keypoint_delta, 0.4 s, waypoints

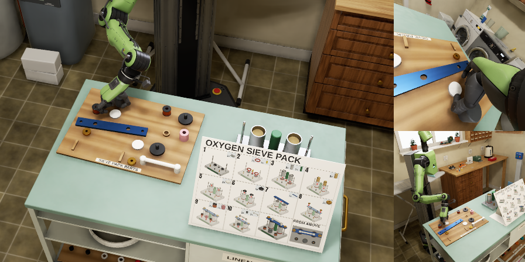R -234 1468 1280, 0 100 0, -90 0 -43, 31, tips 16 15 107, 16 79 108, 6 44 74, -10 40 66. Base. Camera 1500, 3 78 63, 100 -4 0

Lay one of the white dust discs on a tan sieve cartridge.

R500522501498500504502500496t500500500i500500501m500500500r500500500 B500500500
